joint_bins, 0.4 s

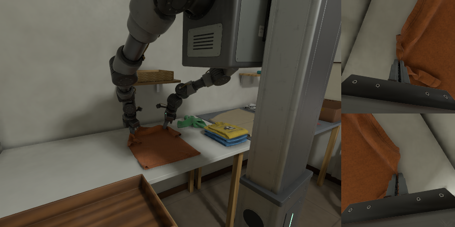R joints 49 9 -79 49 -35 -34 44, 628 -92 802, 40 10 -91, 79 -54 29, 5. L joints 58 4 -96 31 -35 -8 31, 664 125 800, 34 -18 -92, -93 -19 -31, 3. Torso joints 912. Base. Camera -298 525 1234, 78 -56 -29, -58 -81 0

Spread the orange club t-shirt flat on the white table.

132 137 135 154 110 114 142 15 136 144 136 167 115 108 139 0 106 128 128 128
